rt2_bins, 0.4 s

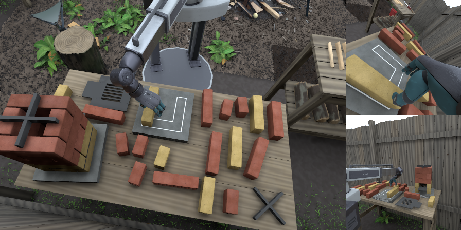R 616 -277 146, 7 -4 -100, 35 94 -1, 64, tips 15 10 122, 21 87 123, 4 90 123, -12 90 119, -28 90 104. Base. Camera 1067 -298 990, -42 12 -90, 18 98 4

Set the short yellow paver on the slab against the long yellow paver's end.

0 205 133 129 116 98 118 65 127 126 128 128 130 128 128 128 128 128 128 128 128 128 128 128 128 128
